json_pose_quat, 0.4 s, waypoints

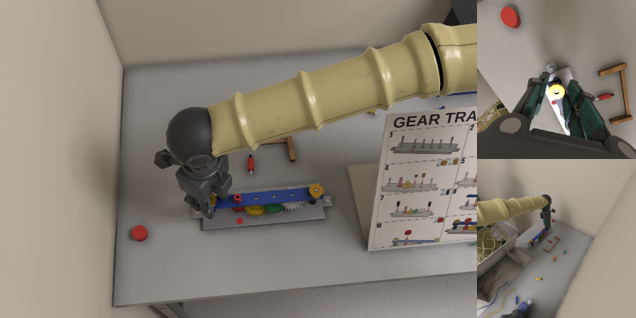R 708 197 79, 0 0 -100, 60 -80 0, 35. Camera 392 237 829, 44 -14 -89, -34 -94 -2
{"arm": {"position": [0.708, 0.197, 0.079], "rotation": [0.000, -0.949, -0.314, -0.002], "gripper": 0.035}}

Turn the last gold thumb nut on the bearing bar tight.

{"arm": {"position": [0.708, 0.197, 0.078], "rotation": [0.000, -0.948, -0.318, -0.002], "gripper": 0.014}}
